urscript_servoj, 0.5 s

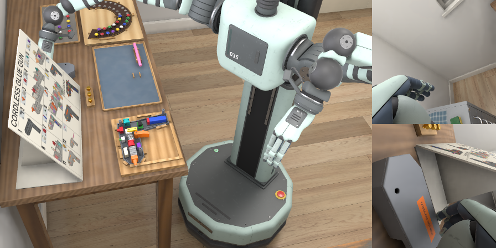R joints 114 62 -15 48 -48 -37 -89, 485 -619 30, 34 -28 -90, 62 79 -1, 43, tips 13 1 105, 13 76 107, 5 36 63, -8 34 56. L joints 170 61 50 120 79 -16 -37, 419 308 306, 0 0 -100, -100 0 0, 81, tips 13 10 103, 18 -89 104, 3 -89 105, -11 -90 102. Torso joints 666. Base. Camera 1090 565 1096, -53 -43 -73, -67 74 4
servoj([1.9918, 1.0768, -0.2548, 0.8365, -0.8332, -0.6412, -1.5459]) # right
rq_move(118) # right
set_thumb([0.013, 0.001, 0.105]) # right
set_index([0.013, 0.076, 0.107]) # right
set_middle([0.005, 0.036, 0.063]) # right
set_ring([-0.008, 0.034, 0.056]) # right
servoj([2.9718, 1.0629, 0.8651, 2.0890, 1.3810, -0.2865, -0.6441]) # left
rq_move(0) # left
set_thumb([0.013, 0.010, 0.103]) # left
set_index([0.018, -0.089, 0.104]) # left
set_middle([0.003, -0.089, 0.105]) # left
set_ring([-0.011, -0.090, 0.102]) # left
set_torso([0.666])
set_base([0.000, 0.000, 0.0000])

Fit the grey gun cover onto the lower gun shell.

servoj([1.9909, 1.0769, -0.2536, 0.8356, -0.8330, -0.6417, -1.5459]) # right
rq_move(177) # right
set_thumb([0.015, 0.036, 0.100]) # right
set_index([0.015, 0.042, 0.104]) # right
set_middle([0.005, 0.036, 0.059]) # right
set_ring([-0.008, 0.034, 0.052]) # right
set_base([0.000, 0.000, -0.0003])
